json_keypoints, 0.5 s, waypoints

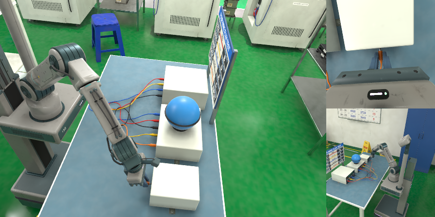R 631 -283 54, 33 3 -95, 9 -100 0, 12. Base. Camera 714 -713 904, -7 71 -71, 98 18 7
{"arm": {"points": [591.9, -287.4, 167.0, 629.5, -267.6, 53.7, 632.4, -299.1, 53.6]}, "base": [0.0, 0.0, 0.000]}

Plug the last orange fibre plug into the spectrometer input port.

{"arm": {"points": [608.8, -285.1, 167.6, 646.3, -271.5, 54.0, 648.2, -291.7, 54.0]}, "base": [-0.3, 0.0, -0.001]}
